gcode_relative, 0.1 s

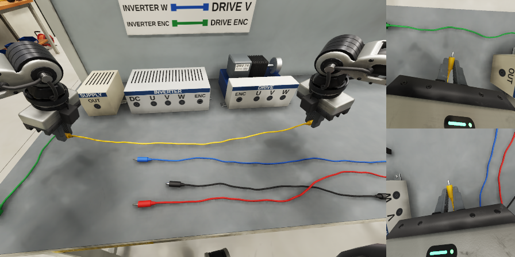R 388 -430 66, 4 -34 -94, -100 -10 -1, 13. L 470 275 68, 11 32 -94, 95 -32 0, 13. Base. Head -11 46. Camera 119 -15 388, 68 -13 -72, -19 -98 0

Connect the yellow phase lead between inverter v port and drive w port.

T1 G91 G1 X6.7 Y-1.8 Z3.9 A0.1 B0.0 C4.1 S0.0
T2 G91 G1 X5.7 Y-12.2 Z3.0 A0.0 B0.0 C-4.1 S0.1
